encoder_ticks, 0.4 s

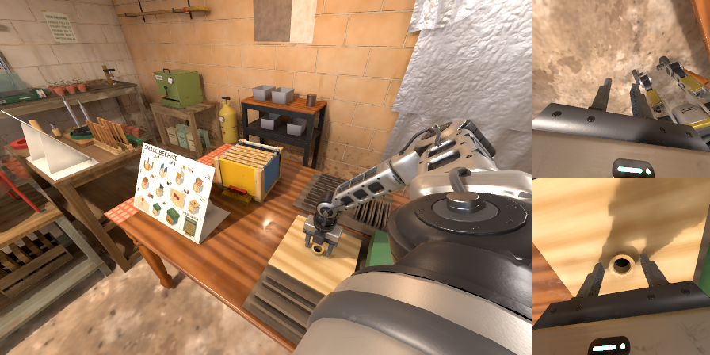R joints 63 86 -115 97 -102 39 -85, 258 -483 45, 0 0 -100, -97 -23 0, 64. L joints 96 50 -92 112 -85 91 23, 410 190 328, 0 0 -100, -63 -77 0, 34. Torso joints 464. Base. Head -46 36. Camera 101 -63 641, 57 -58 -58, -72 -70 0
2767,3025,739,3155,884,2493,1077,64,3144,2611,1006,3318,1082,3087,2307,34,464,0,0,2048,1526,2452

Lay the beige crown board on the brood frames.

2765,3024,739,3154,883,2492,1077,24,3144,2611,1006,3318,1082,3087,2307,34,464,0,0,2048,1526,2452
